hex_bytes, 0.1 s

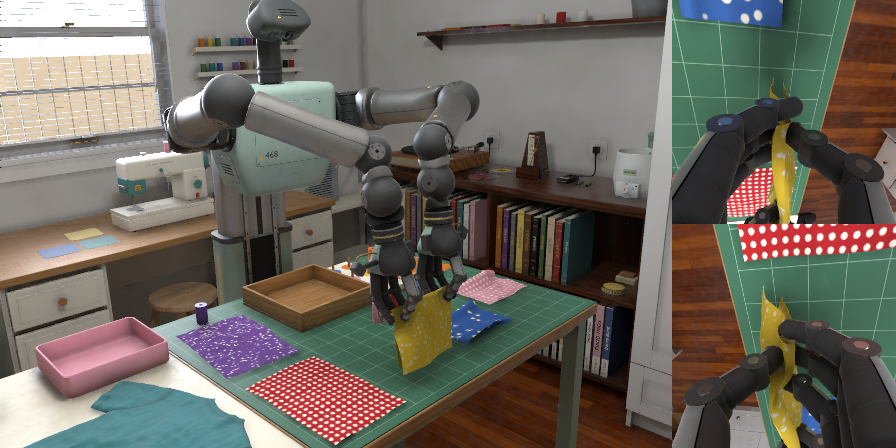R 108 487 1084, 14 99 -8, -65 15 74, 0, tips 0 -9 143, 23 6 145, 0 9 146, -23 -4 145. L 207 486 1174, 6 99 -16, 68 -15 -72, 0, tips 0 8 142, 23 5 144, 0 -9 146, -23 -13 145. Base. Camera 624, -1 27 96, 100 4 0

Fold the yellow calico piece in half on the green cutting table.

7FA7E27DE800800800FFF8008008008008008008008008008008008008038237EC7EF8147F7FFF800800800800800800800800800800800800800800800
